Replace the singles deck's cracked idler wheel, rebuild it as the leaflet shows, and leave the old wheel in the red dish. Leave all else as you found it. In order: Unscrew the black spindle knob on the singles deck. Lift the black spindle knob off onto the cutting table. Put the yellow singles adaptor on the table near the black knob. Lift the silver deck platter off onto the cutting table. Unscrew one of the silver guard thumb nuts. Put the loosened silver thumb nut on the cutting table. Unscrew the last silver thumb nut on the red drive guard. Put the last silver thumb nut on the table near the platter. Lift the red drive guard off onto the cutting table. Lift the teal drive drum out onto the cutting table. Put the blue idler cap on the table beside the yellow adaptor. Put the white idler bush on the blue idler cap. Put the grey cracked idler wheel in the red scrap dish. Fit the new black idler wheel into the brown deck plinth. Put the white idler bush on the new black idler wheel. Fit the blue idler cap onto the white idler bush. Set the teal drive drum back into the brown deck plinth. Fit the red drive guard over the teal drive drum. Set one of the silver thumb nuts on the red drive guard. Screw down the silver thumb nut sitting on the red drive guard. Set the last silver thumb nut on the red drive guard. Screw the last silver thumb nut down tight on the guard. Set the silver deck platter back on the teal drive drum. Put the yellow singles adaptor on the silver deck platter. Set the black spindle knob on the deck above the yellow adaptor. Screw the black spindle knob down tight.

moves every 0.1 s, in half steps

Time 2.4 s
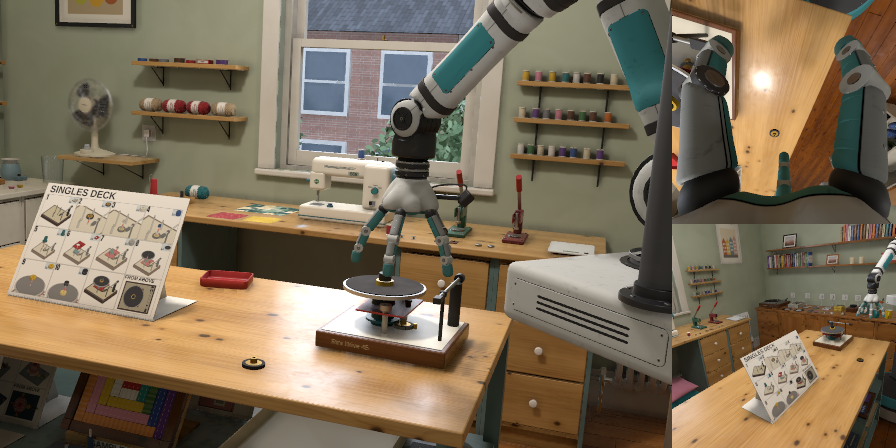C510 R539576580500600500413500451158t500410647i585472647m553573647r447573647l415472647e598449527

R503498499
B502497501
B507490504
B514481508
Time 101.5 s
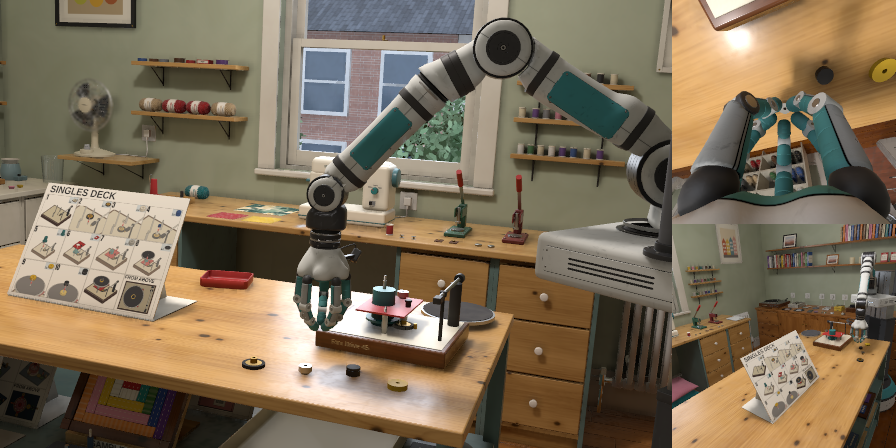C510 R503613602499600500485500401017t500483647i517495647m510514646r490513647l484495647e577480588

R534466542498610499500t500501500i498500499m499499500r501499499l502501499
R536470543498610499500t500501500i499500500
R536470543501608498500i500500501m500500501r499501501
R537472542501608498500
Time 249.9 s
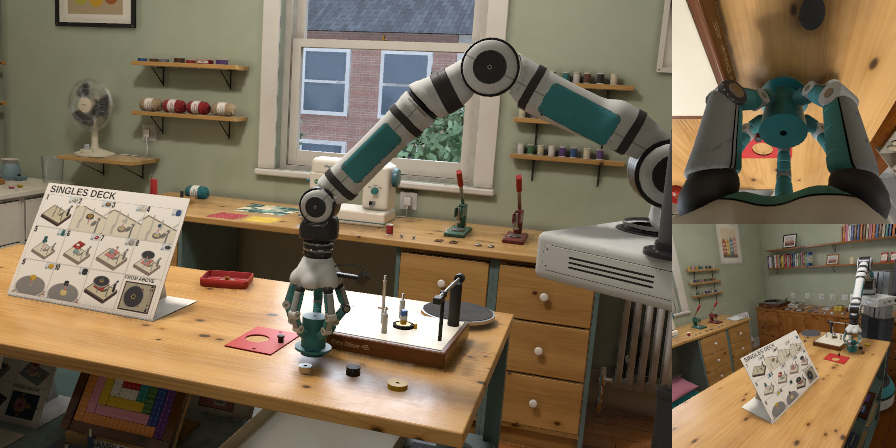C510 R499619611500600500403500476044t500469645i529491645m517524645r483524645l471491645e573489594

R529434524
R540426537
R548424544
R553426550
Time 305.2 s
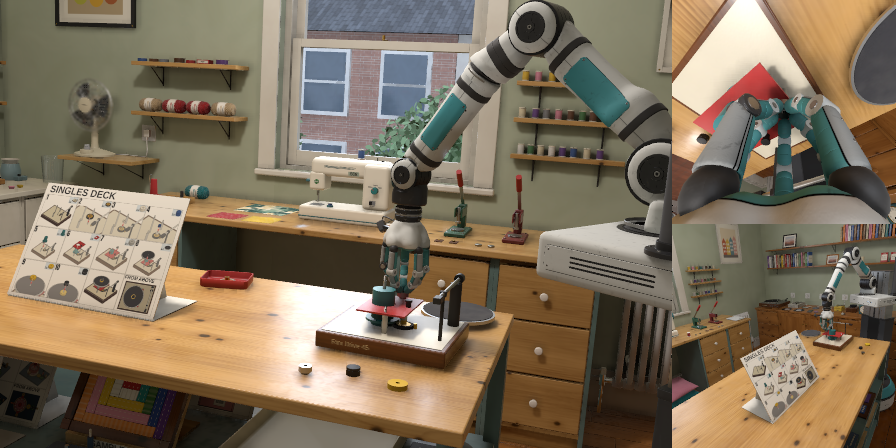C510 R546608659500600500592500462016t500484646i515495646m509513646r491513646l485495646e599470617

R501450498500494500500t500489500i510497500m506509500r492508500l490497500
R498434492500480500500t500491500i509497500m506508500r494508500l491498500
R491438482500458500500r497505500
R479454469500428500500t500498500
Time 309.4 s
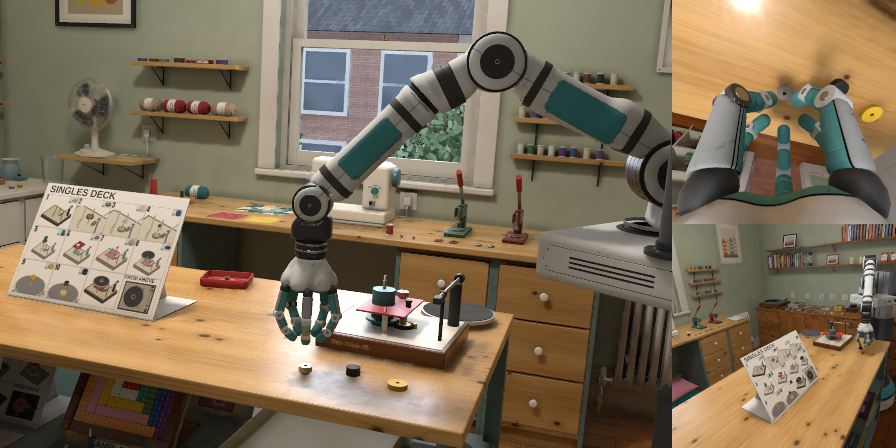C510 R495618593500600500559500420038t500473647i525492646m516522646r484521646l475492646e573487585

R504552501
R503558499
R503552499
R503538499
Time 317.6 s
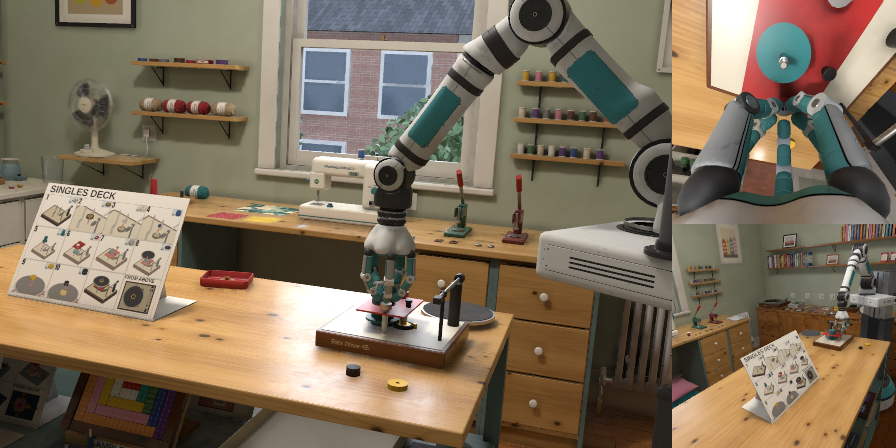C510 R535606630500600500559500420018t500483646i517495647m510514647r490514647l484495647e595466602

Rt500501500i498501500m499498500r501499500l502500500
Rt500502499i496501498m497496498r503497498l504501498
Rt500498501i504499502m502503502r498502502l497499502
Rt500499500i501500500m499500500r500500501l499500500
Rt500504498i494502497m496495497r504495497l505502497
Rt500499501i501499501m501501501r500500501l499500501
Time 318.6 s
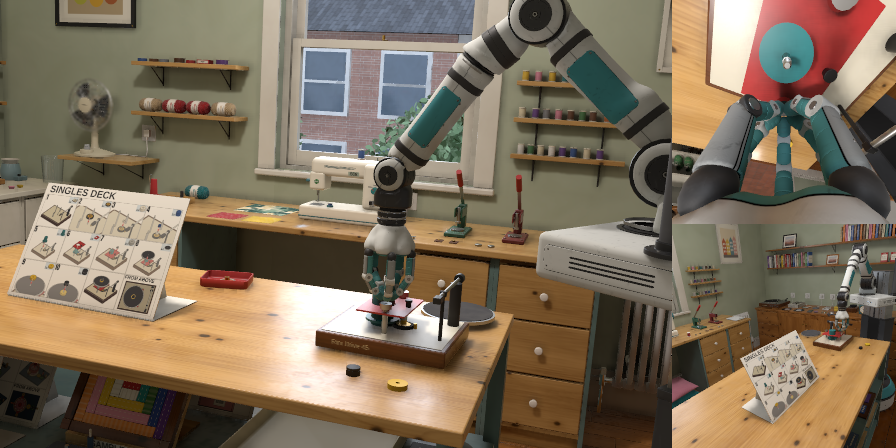C510 R535606630500600500562500422008t500488645i512496644m507509645r493509645l489496645e595466602

R503504499500460500500
R503512499500478500500
R503514499500518500500
R503508499500566500500
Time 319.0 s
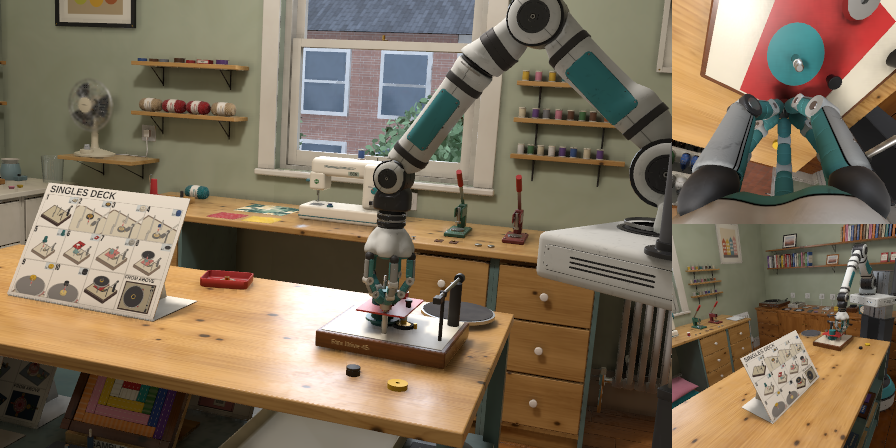C510 R535608630500600500567500425012t500486646i514496647m509511646r492511646l487496646e594467603

R503508499500598500500
R502506501500608500500l499500501
R502506501500610500500r498501501
R502506501500610500500m499502501
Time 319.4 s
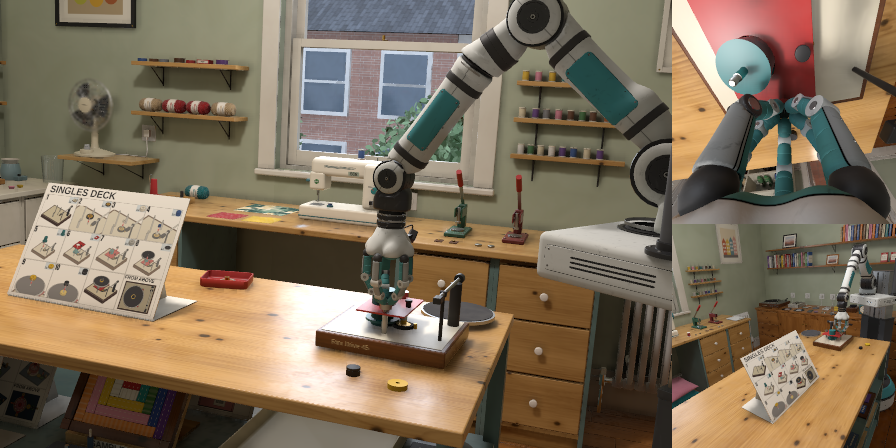C510 R535608630500600500505500400012t500486647i514496647m509511646r493511646l487496646e594467603

R503506499500610500500l498499501
R503506499500610500500
R503506499501610498500r497502501l497499501
R503506499501610498500m499503501
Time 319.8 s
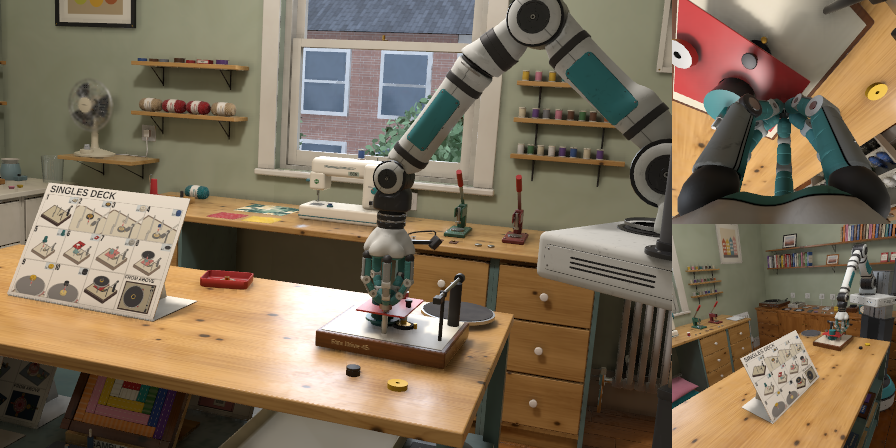C510 R535608630500600500425500434012t500486647i514496647m509510646r492511646l487495646e594467603

R503506499500610500500
R503506502500610500500m499504501r497502502l497500502
R503506502500608500500
R503506499500608500500m499504502r497503502
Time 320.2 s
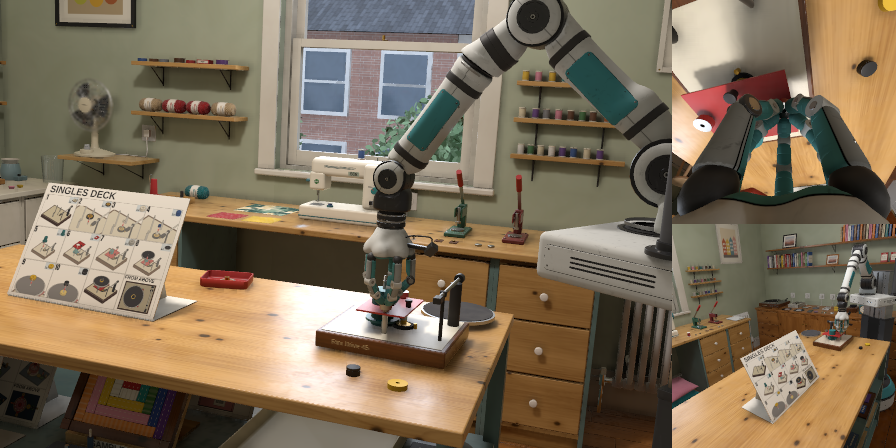C510 R535608630500600500400500508012t500486647i514496647m508511646r492511646l487495646e594467603

R503506499500610500500m499504502
R504506501500610500500
R504506501500610500500m500504502r499501501
R504506501500610500500m500505502r501499499
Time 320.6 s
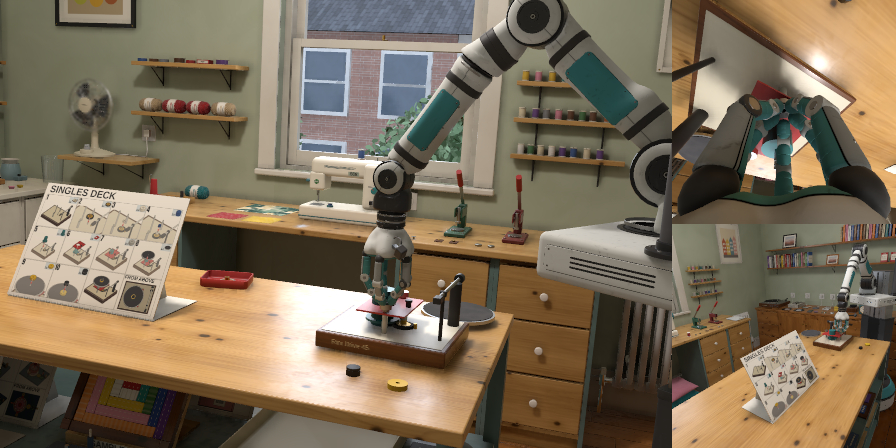C510 R535608630500600501436500577015t500486647i514496647m508511646r489514648l486496646e594467603

R503506499500610500500r502498499
R503506499499610502500l496499503
R503506499499610502500
R504508501500610500500m501505502
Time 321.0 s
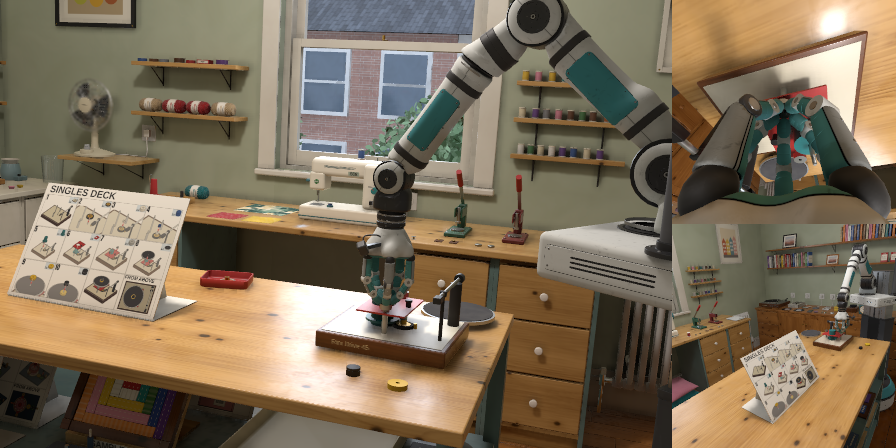C510 R535608630500600500511500599015t500486647i514496647m508515648r491512647l486496646e594467603

R503508499500610500500m501501501
R503506499499610502500m501497499
R502506501501610503500l496497503
R502506501502610501500l495496503
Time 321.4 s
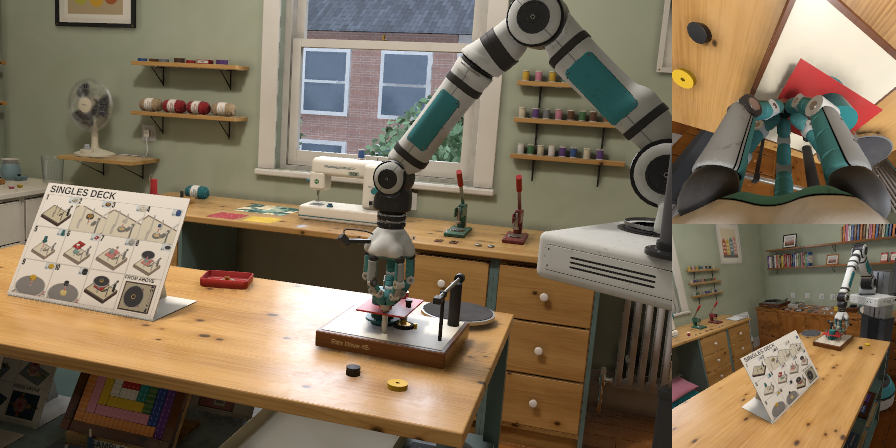C510 R535608630500600500579500561014t500486647i514496647m509513647r491512647l487497646e594467603

R503506499500610500500
R503508499500610500500
R502506501500604500500l495495503
R502496501502568501500
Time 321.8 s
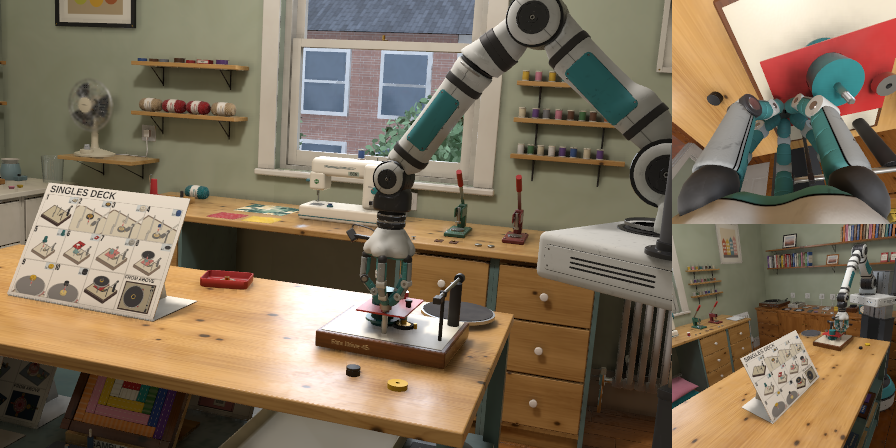C510 R535608630500600499600500491014t500486647i514496647m509513647r491512647l487497646e594467603

R502486501503524499500l494495504
R503486499501466498500l496497502
R504492498500420500500l502501499
R504496501499398502500l504502498
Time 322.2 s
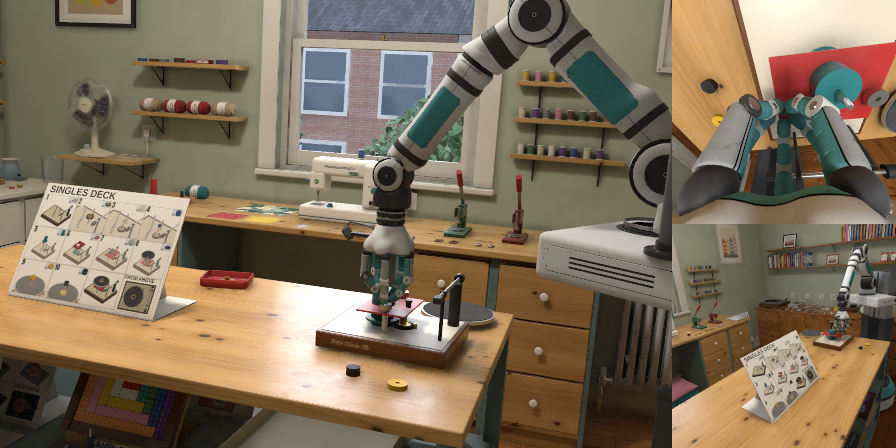C510 R535606630500600500597500524014t500486647i514496647m509513647r491512647l483493648e595466602

R503498499500394500500l503502498
R503498499500392500500
R503498499500392500500l501501499
R504498501499392502500
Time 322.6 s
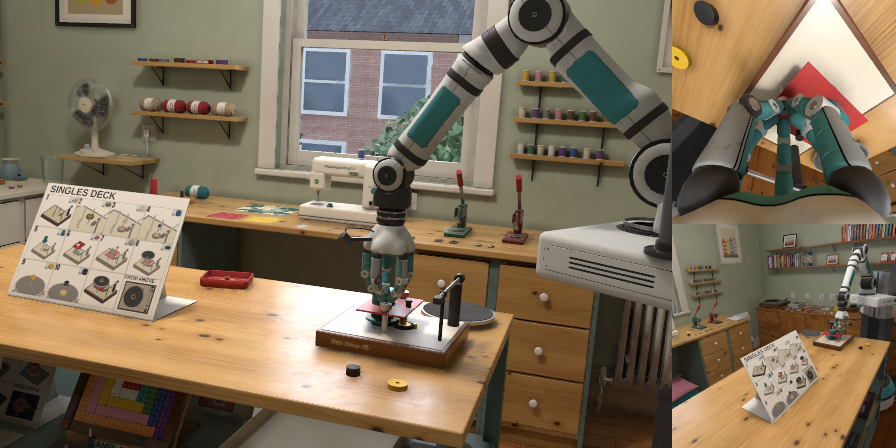C510 R535606630500600500550500586014t500486647i514496647m509513647r491512647l486495647e595466602

R503498499499392502500
R502498501500392500500
R502498501500392500500
R503500499500392500500
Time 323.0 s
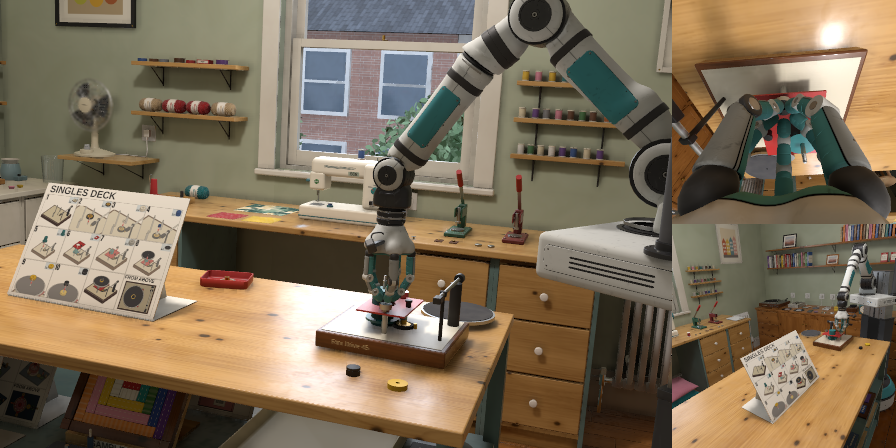C510 R535606630500600500473500596014t500486647i514496647m509513647r491512647l486495647e595466602

R503498499500394500500
R503498499500394500500
R503498499500392500500
R503498499500392500500
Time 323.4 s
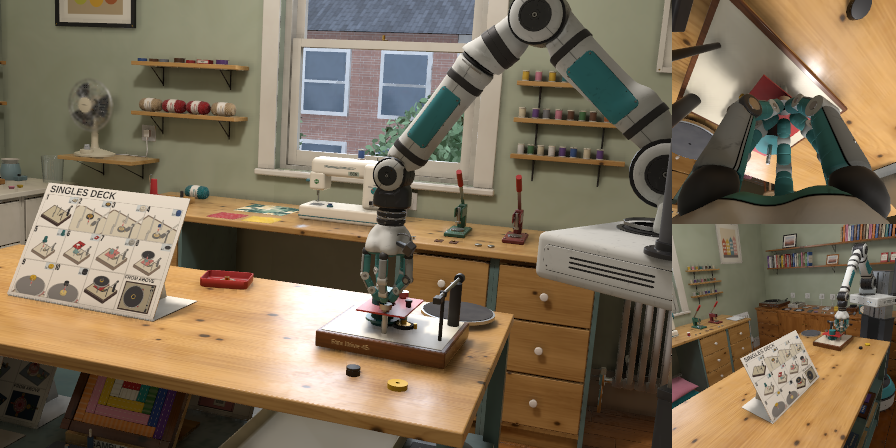C510 R535606630500600500412500548014t500486647i514496647m509513647r491512647l486495647e595466602

R503498499500392500500
R503498499500392500500
R503498499500392500500
R503498499500392500500
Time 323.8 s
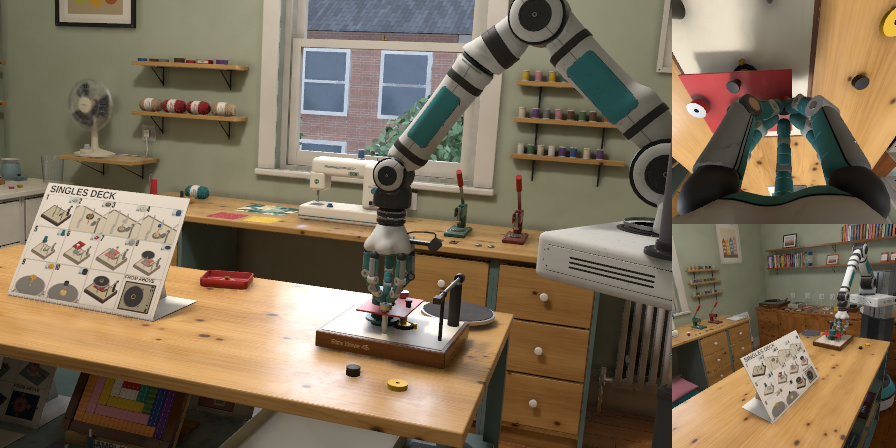C510 R535606630500600500402500480014t500486647i514496647m509513647r491512647l486495647e595466602

R503498499500392500500
R503498499500392500500
R503498499500392500500
R503498499500394500500
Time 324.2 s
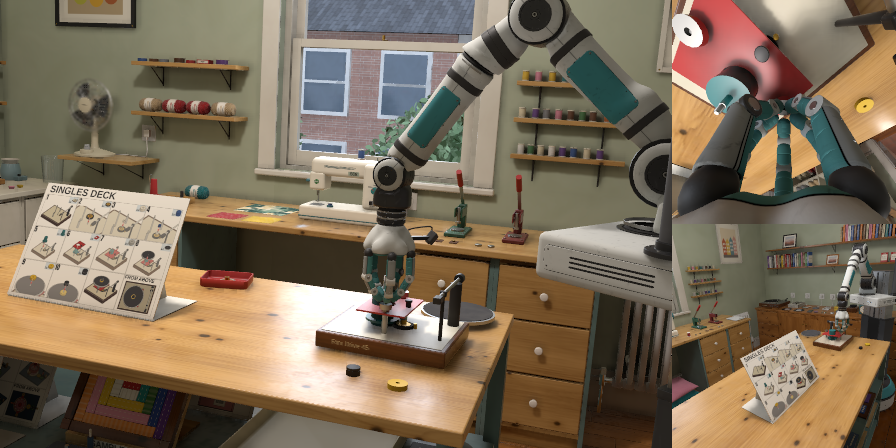C510 R535606630500600500447500415014t500486647i514496647m509513647r491512647l486495647e595466602

R503498499500394500500
R503498499499392502500
R503498499499392502500
R504498501500392500500
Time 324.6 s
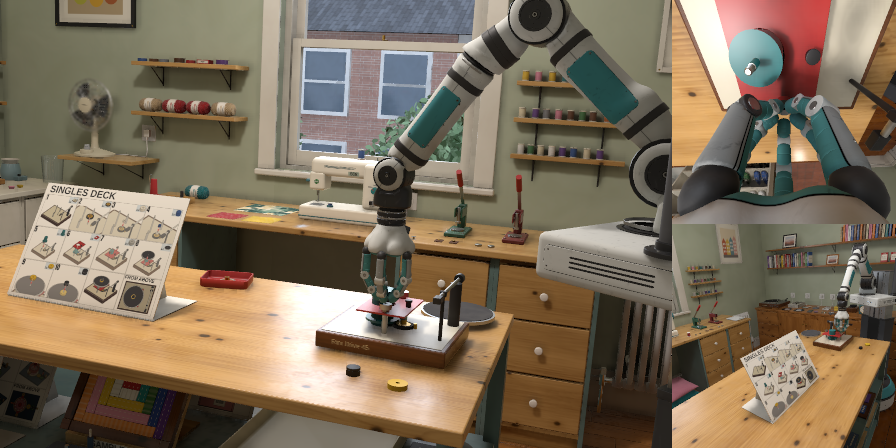C510 R535606630500600500533500405014t500486647i514496647m509513647r491512647l486495647e595466602

R503498499500392500500
R502498501500410500500
R502498501500450500500
hold
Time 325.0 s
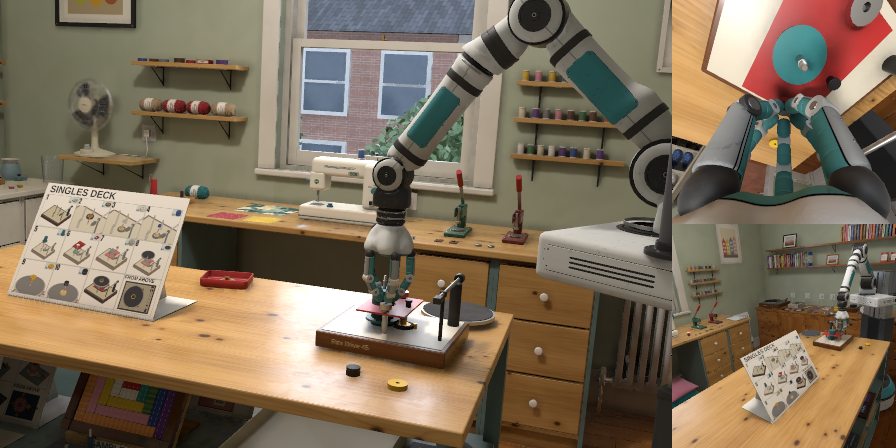C510 R535606630501600500576499435014t500486647i514496647m509513647r491512647l486495647e595466602

hold
R503508499
R503518499502508501500
R503514499502544501500
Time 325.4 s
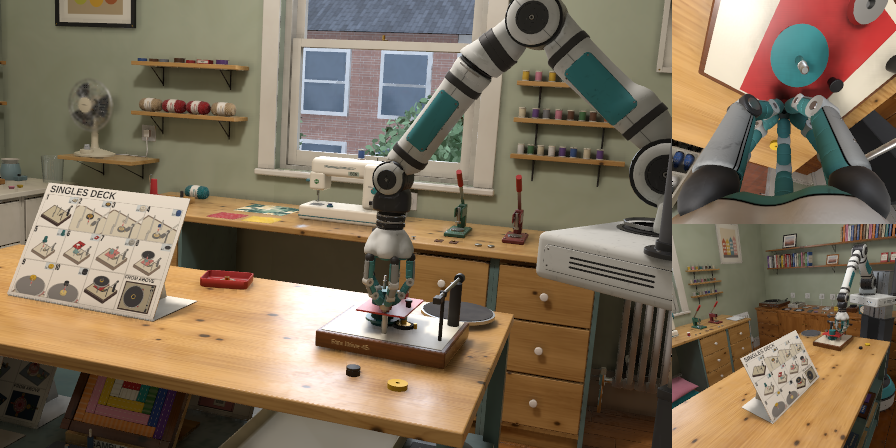C510 R535608630501600500574500433014t500486647i514496647m509513647r491512647l486495647e594467603

R503504499499584502500
R503504499499604502500
R503504499500608500500m499500500
R503504499500610500500
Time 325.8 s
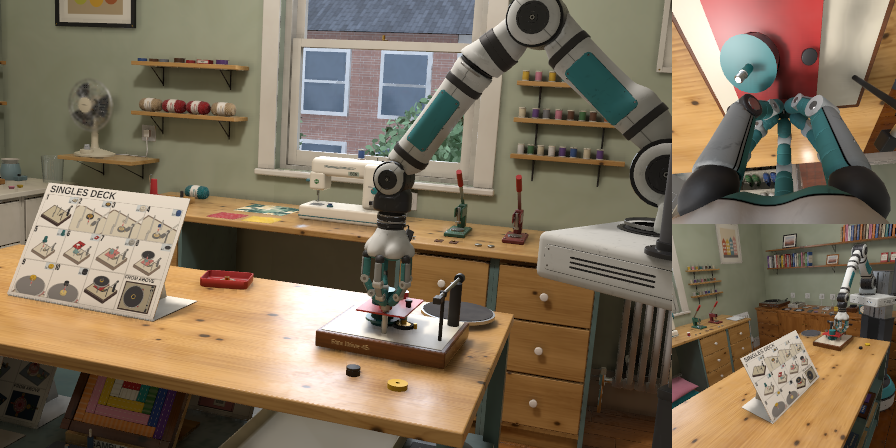C510 R535608630500600500515500401014t500485647i514495647m510512647r492512647l486495646e594467603

R503504499500610500500m498500500
R503504499500610500500
R503504499500610500500
R503504499500610500500i499501499
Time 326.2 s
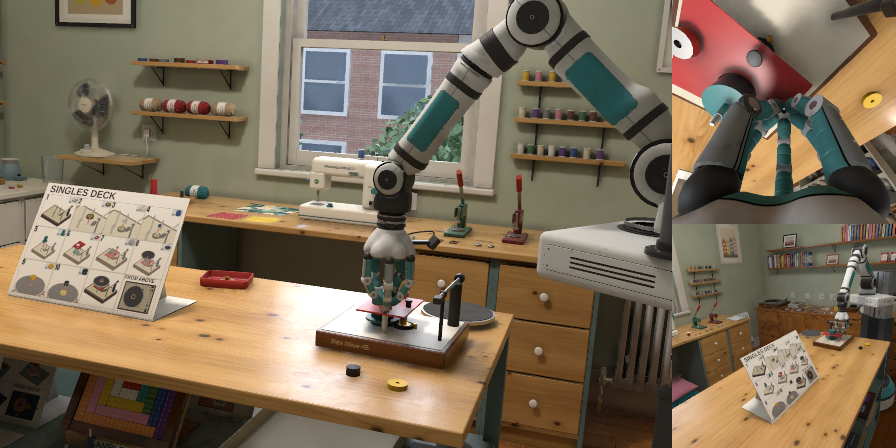C510 R535608630500600500431500427014t500485647i514495647m510512647r492512646l486495647e594467603

R502504501500608500500
R502504501500608500500l500501500
R503504499500610500500m497501500
R503504499500610500500
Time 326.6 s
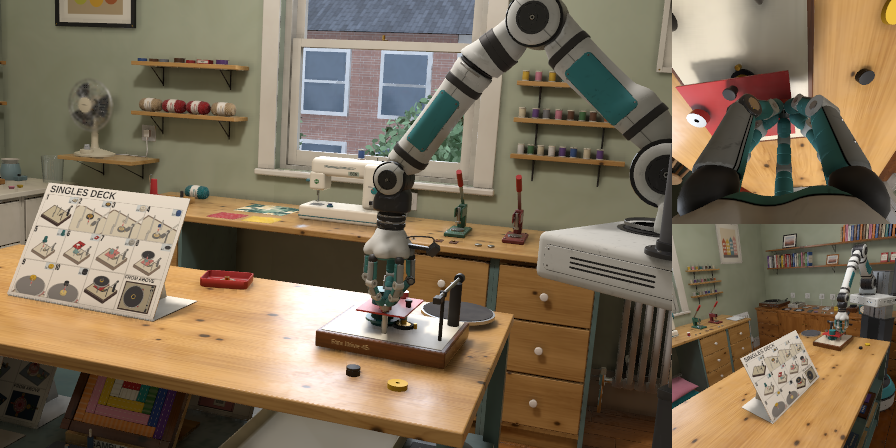C510 R535608630500600500400500499013t500485647i514496646m510511646r492512646l486495647e594467603

R503504499500610500500
R503504499500608500500
R503504499500608500500m497502500
R503504499500610500500l501502500
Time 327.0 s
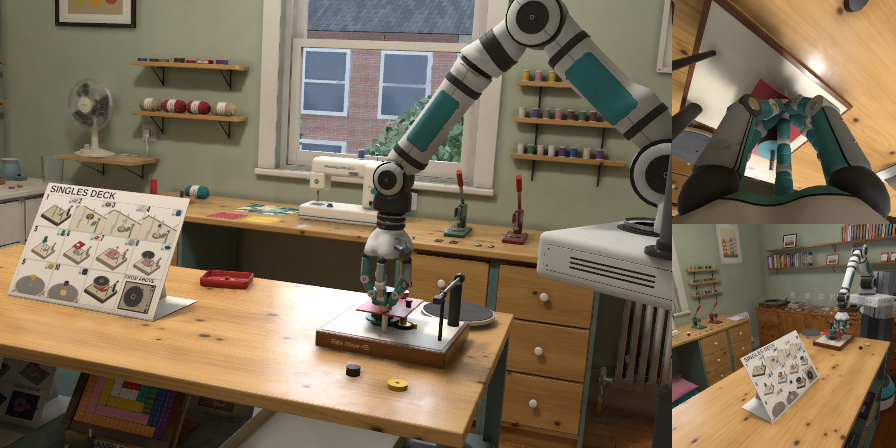C510 R535608630500600500429500571013t500485647i514496646m509511646r491512646l485495647e594467603

R503504499500610500500i500500501m497502500
R503504499500610500500m497502500
R503504499500610500500
R503504499500608500500
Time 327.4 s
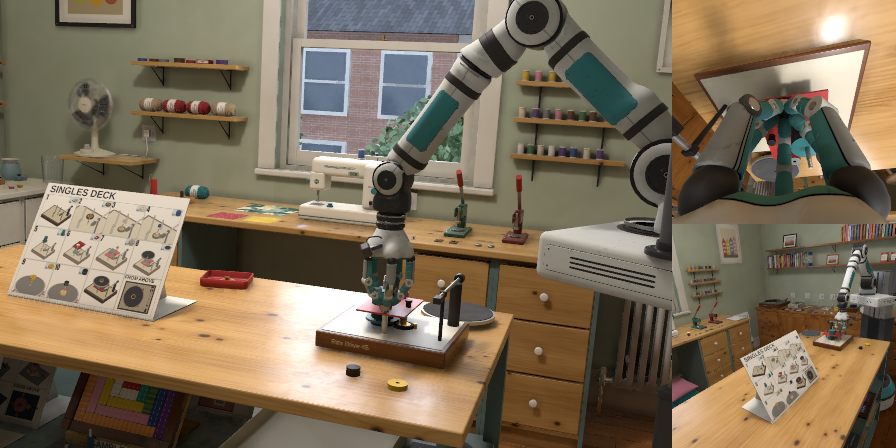C510 R535608630501600500492500600014t500486646i513496647m507513647r492512647l485496647e594467603

R503504499499608502500t500499500i501500500m501499500r499500500
R503504499501610503500
R503504499500610500500m502499500r499499500
R503504499500608500500i501500500l502499500
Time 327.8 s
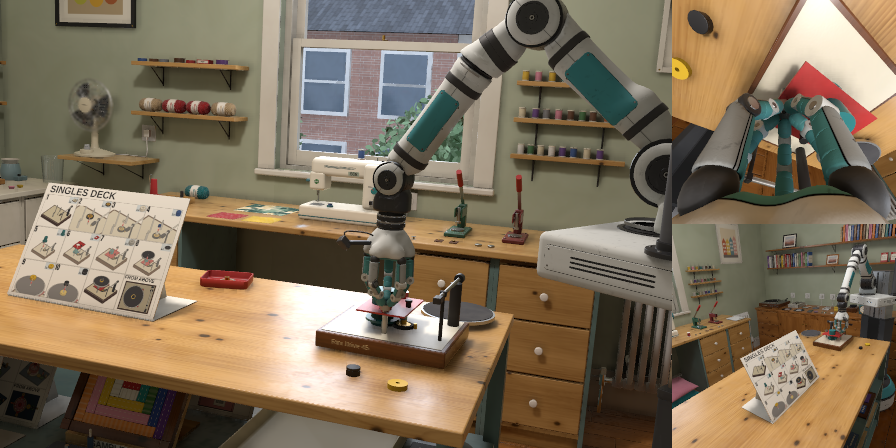C510 R535608630500600500573500569014t500485646i514495646m508513647r492513647l485498647e594467603

R503504499500610500500i501500500m501499500l502498500
R503504499502610501500
R503504499500610500500m501499500r498498500l502497500
R502500501500588500500
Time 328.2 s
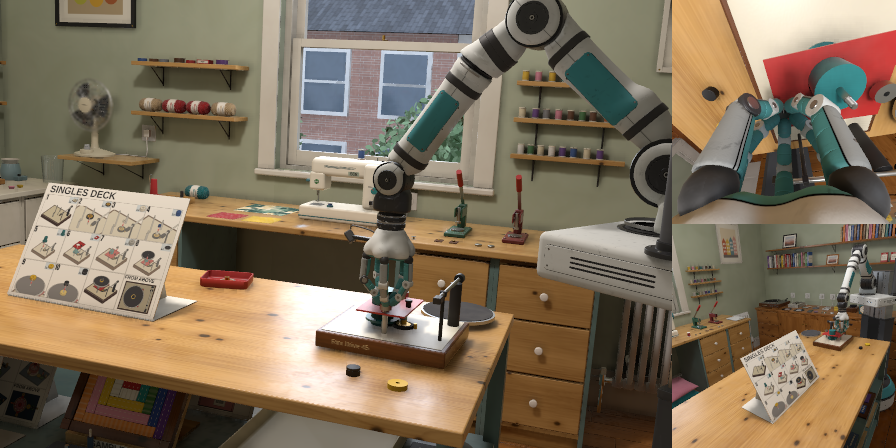C510 R535608630500600500600500497014t500485646i514495646m509512647r491512646l486497647e594467603

R502490501500546500500m501499500
R502484501502494501500t500501500l501497500
R503486499502442501500l500499500
R504494498500406500500m499500500r501500500l499501500
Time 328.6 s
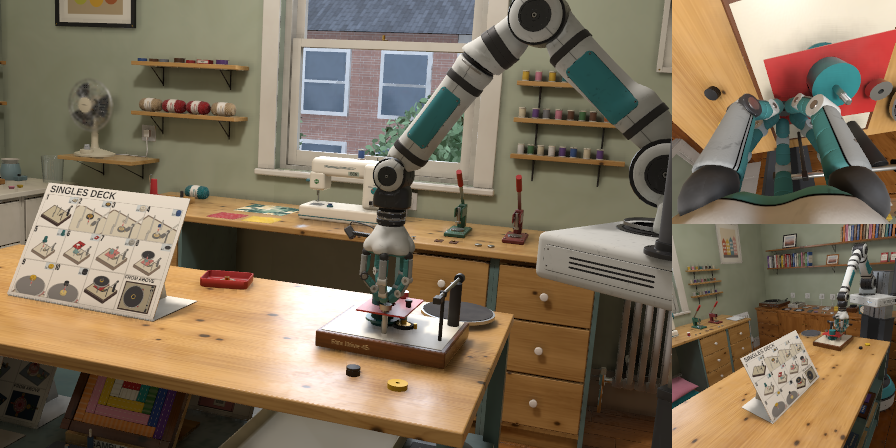C510 R535606630500600500599500514014t500485646i515495646m510511647r490511647l487494647e595466602

R503498499500394500500
R502498501500392500500r501501500
R503498499500392500500
R503498499500392500500
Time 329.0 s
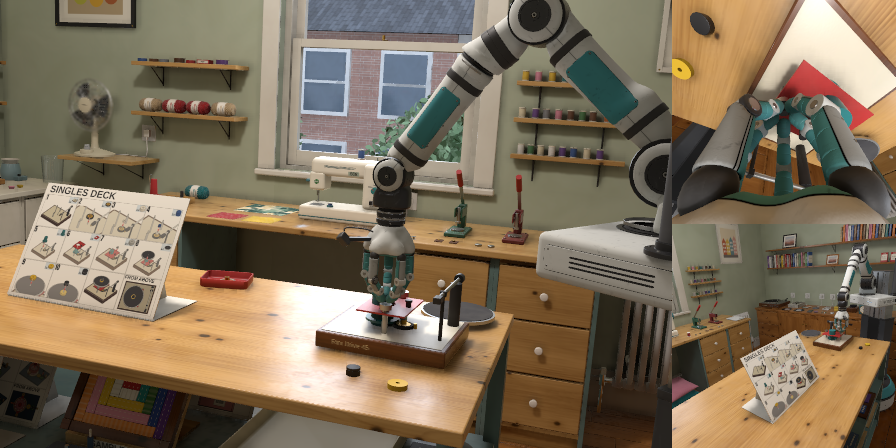C510 R535606630500600500559499581013t500486646i515495646m509512647r491512647l486496647e595466602

R503498499500392500500
R504498501500392500500
R504498501500392500500
R503498499498394499500
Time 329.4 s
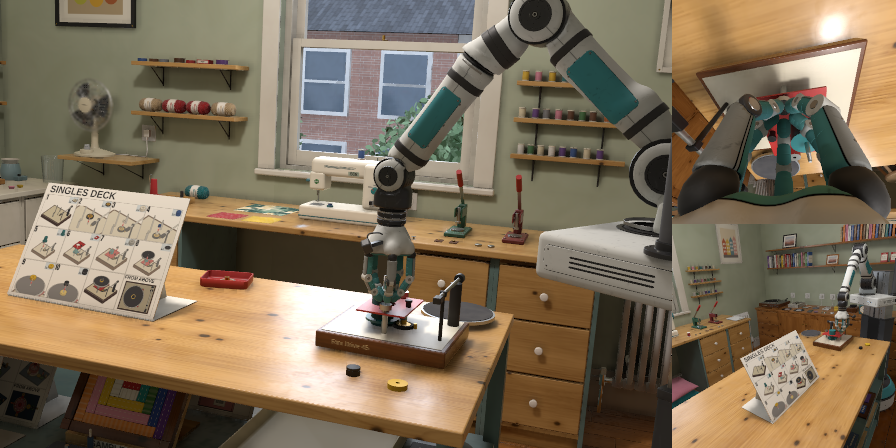C510 R535606630500600501483499598013t500486646i515495646m509512647r491512647l486496647e595466602

R503498499498394499500
R503500499499392502500
R503498499499392502500
R503498499500392500500
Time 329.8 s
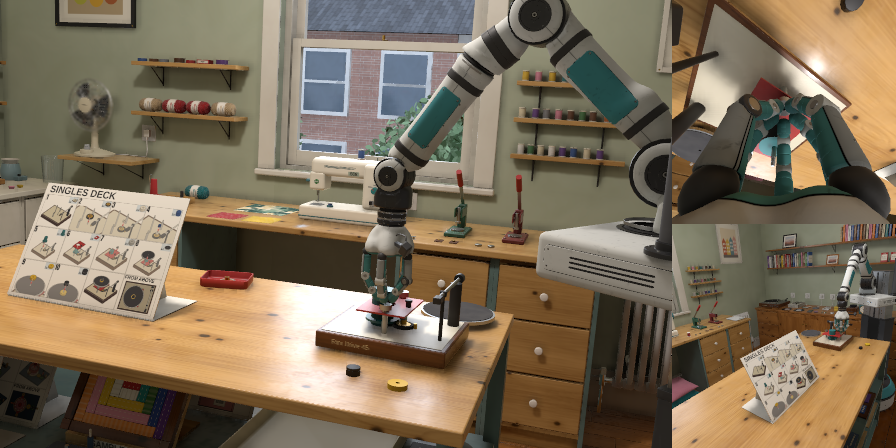C510 R535606630500600500417500556013t500486646i515495646m509512647r491512647l486496647e595466602

R502498501500392500500
R503498499500392500500
R503498499500392500500
R503498499500392500500
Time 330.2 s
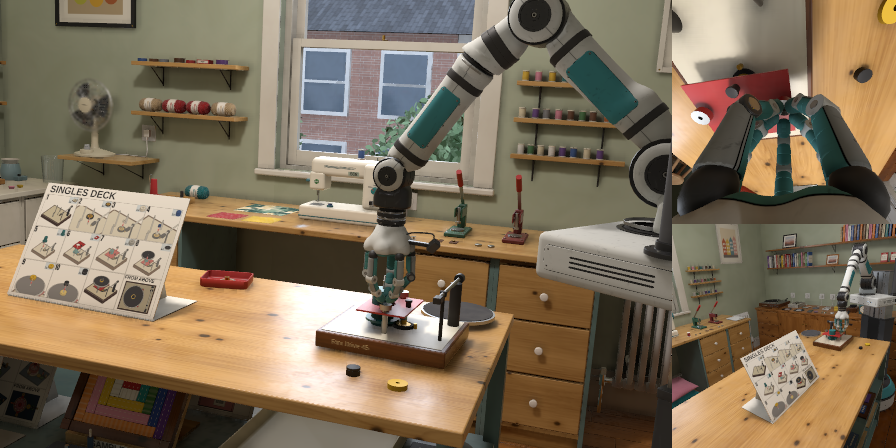C510 R535606630500600500402500480013t500486646i515495646m509512647r491512647l486496647e595466602

R503498499500392500500
R503498499502394501500
R503498499500394500500
R503498499500392500500
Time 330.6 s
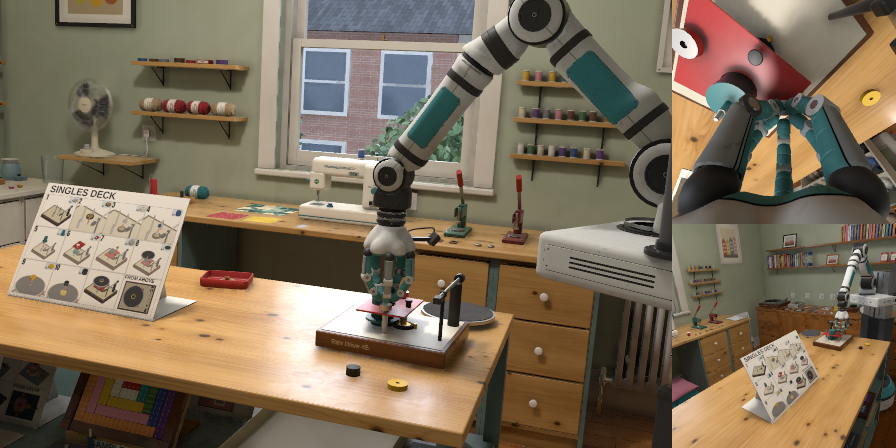C510 R535606630501600500446500416013t500486646i515495646m509512647r491512647l486496647e595466602

R502498501500392500500
R503498499500392500500
R503498499499392502500
R503498499499392502500
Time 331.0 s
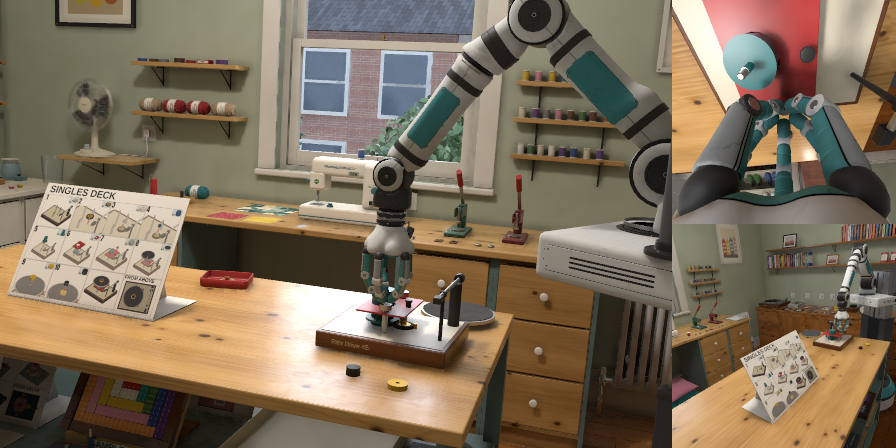C510 R535606630500600500523500403013t500486646i515495646m509512647r491512647l486496647e595466602

R503498499500392500500
R503498499500396500500
R503498499500428500500
hold
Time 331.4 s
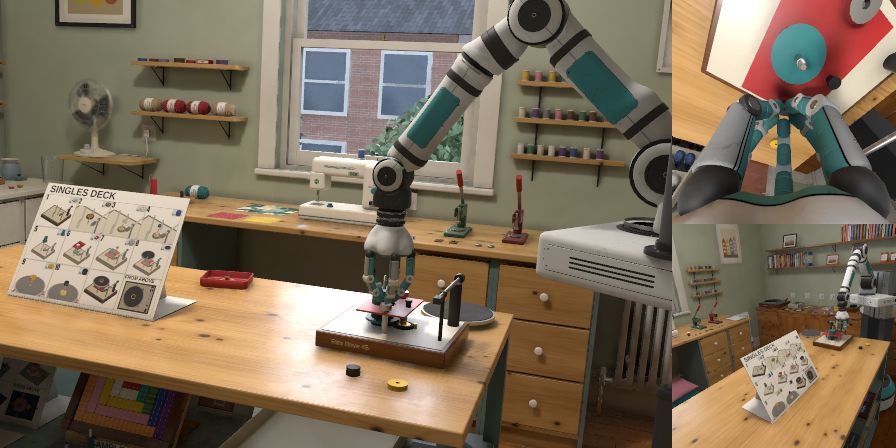C510 R535606630501600500575499434013t500486646i515495646m509512647r491512647l486496647e595466602

hold
hold
R503508499
R503518499500506500500
R503514499500544500500
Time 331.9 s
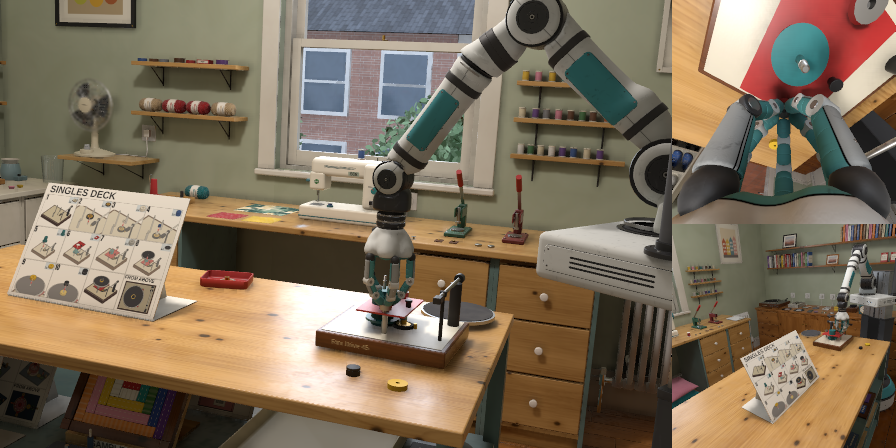C510 R535608630501600500574499433013t500486646i515495646m508511646r491512647l486495647e594467603

R502506501501584503500
R502506501502604501500m500502501
R502506501500608500500
R500506500500610500500m500503502l500499500
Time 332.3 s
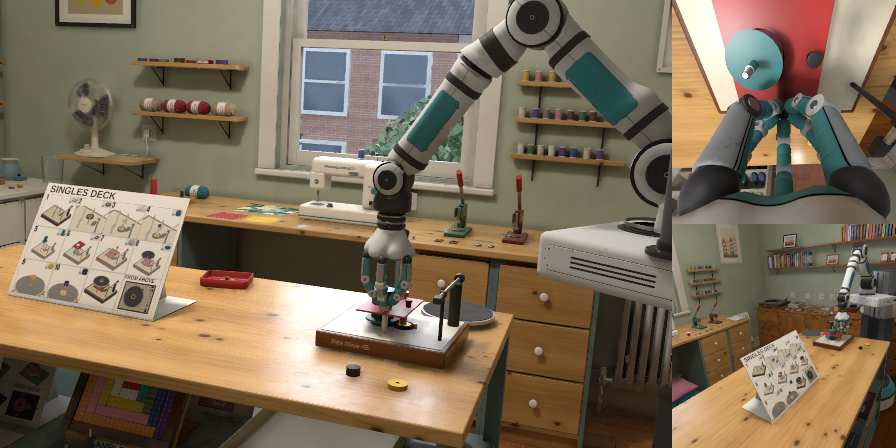C510 R535608630501600500515500401013t500486646i515495646m509510645r491512647l486496647e594467603

R502506501502610501500
R502506501502610501500l500499500
R502506501500610500500m499504502
R502506501500610500500m499505503
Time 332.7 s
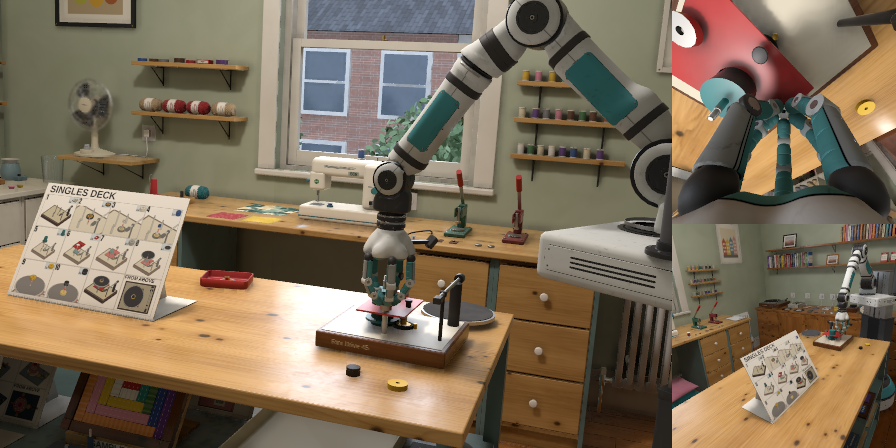C510 R535608630500600500439500421013t500486646i515495646m509510645r491512647l486495647e594467603

R502506501500608500500
R503506502502608501500
R503506502500610500500m500507503l500501500
R504506501500610500500
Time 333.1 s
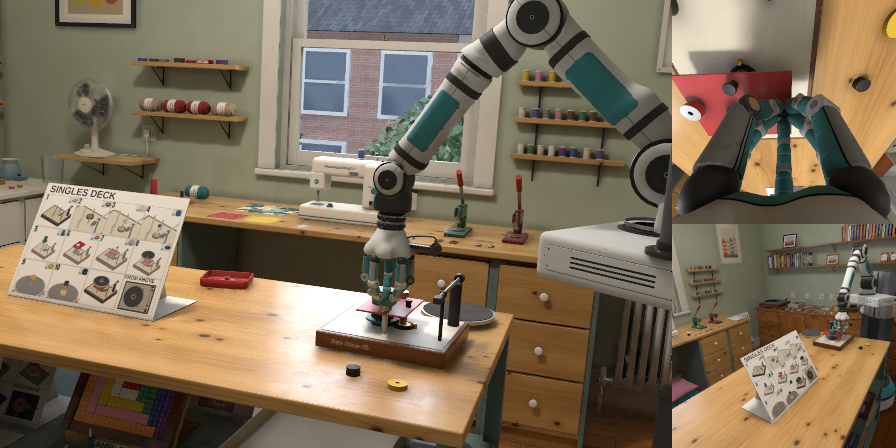C510 R535608630500600500401499488012t500486646i515495646m508509646r491512647l486495647e594467603

R504506501501610498500
R504506501501610498500m500508504
R504506501500608500500m500508504
R504506501500608500500m500509504
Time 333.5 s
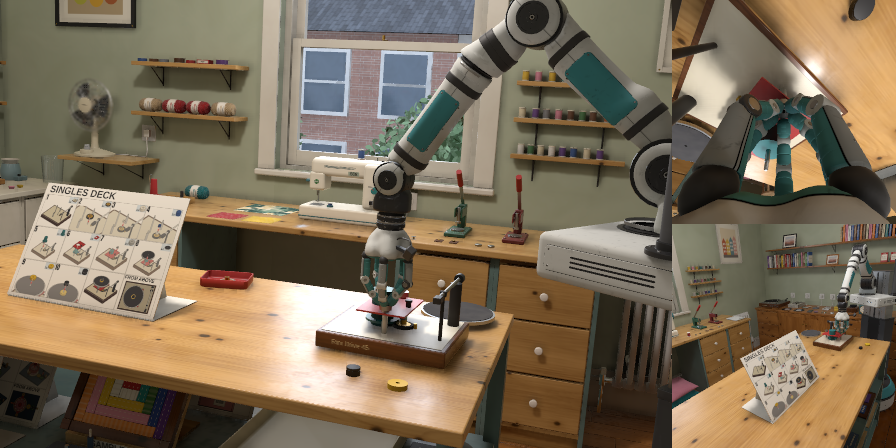C510 R535608630500600500417500555012t500486646i515495646m508510646r491512647l485495647e594467603

R504506501498610499500m501509504
R504506501498610499500m501510504
R504506501500610500500m502510504
R504506501500610500500r501499500l502500499
